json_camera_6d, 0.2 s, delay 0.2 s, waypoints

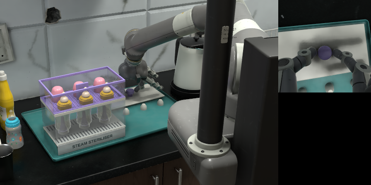R -36 -12 1890, -10 61 78, 94 -21 28, 37, tips 0 -31 176, 30 124 157, 0 29 178, -30 121 160. Base. Camera 874, 1 -90 -44
{"arm": {"position": [-0.036, -0.012, 1.890], "rotation": [-0.331, -0.763, 0.555, 0.939, -0.206, 0.276], "gripper": 0.037, "thumb": [0.000, -0.031, 0.176], "index": [0.030, 0.124, 0.157], "middle": [0.000, 0.029, 0.178], "ring": [-0.030, 0.121, 0.160]}, "base": [0.000, 0.000, 0.000]}

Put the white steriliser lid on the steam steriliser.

{"arm": {"position": [-0.037, -0.009, 1.890], "rotation": [-0.330, -0.765, 0.553, 0.939, -0.206, 0.276], "gripper": 0.015, "thumb": [0.000, -0.023, 0.176], "index": [0.030, 0.124, 0.158], "middle": [0.000, 0.023, 0.178], "ring": [-0.030, 0.125, 0.157]}, "base": [0.001, 0.000, 0.000]}
